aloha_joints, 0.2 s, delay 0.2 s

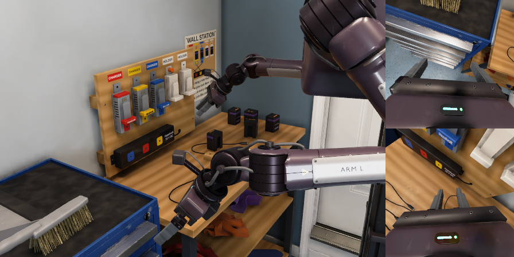R joints -2 35 14 83 -45 -27 15, 560 -445 206, 69 8 -72, 37 -89 25, 32. L joints -42 3 22 129 -31 -43 22, 364 302 218, 65 -1 -76, 0 -100 1, 110. Torso joints 945. Base. Camera 68 941 719, 33 -87 -37, -94 -34 -3
[-0.738, 0.044, 0.378, 2.253, -0.542, -0.742, 0.389, 1.00, -0.037, 0.616, 0.245, 1.451, -0.779, -0.464, 0.257, 0.29, 0.945, 0.000, 0.000, 0.000]

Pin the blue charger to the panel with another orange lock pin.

[-0.738, 0.044, 0.378, 2.254, -0.542, -0.742, 0.389, 1.00, 0.076, 0.684, 0.108, 1.339, -0.969, -0.583, 0.259, 0.29, 0.945, 0.000, 0.000, 0.000]
